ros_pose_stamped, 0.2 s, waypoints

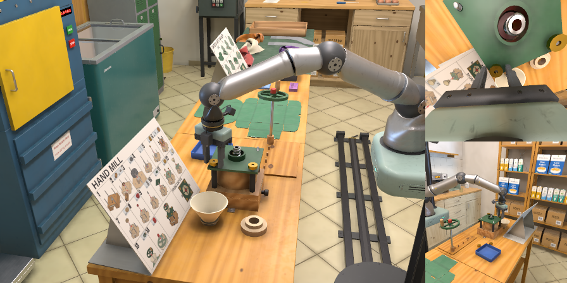R 657 300 159, 0 0 -100, -92 39 0, 42. Base. Camera 382 1473 851, 20 -87 -46, -98 -22 -2
pose: {position: {x: 0.6573, y: 0.2998, z: 0.1591}, orientation: {x: 0.553, y: -0.833, z: 0.000, w: 0.001}}
gripper: {position: 0.0419}
base: {forward: 0.0000, left: 0.0000, turn_left: 0.000}

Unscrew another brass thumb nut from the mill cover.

pose: {position: {x: 0.6572, y: 0.2997, z: 0.1592}, orientation: {x: 0.554, y: -0.833, z: 0.000, w: 0.001}}
gripper: {position: 0.0019}
